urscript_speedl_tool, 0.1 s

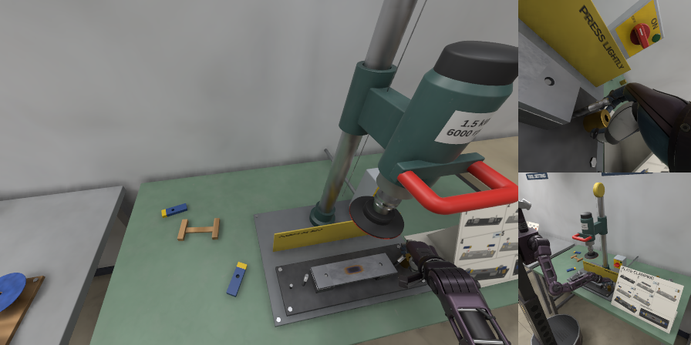R 452 622 272, 28 95 14, 13 -18 98, 35, tips 12 16 105, 21 62 106, 5 64 105, -9 36 48, -18 35 44. Base. Camera 668, 0 69 73, 100 0 0

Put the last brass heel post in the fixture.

speedl(in_tool([0.000, 0.000, 0.000, 0.00, 0.00, 0.00]), a=5)
rq_move(143)
set_thumb([0.000, 0.000, 0.000])
set_index([-0.010, -0.003, 0.000])
set_middle([0.000, 0.000, 0.000])
set_ring([0.000, 0.009, -0.014])
set_little([0.008, -0.010, 0.037])
set_base([0.000, 0.000, 0.00])
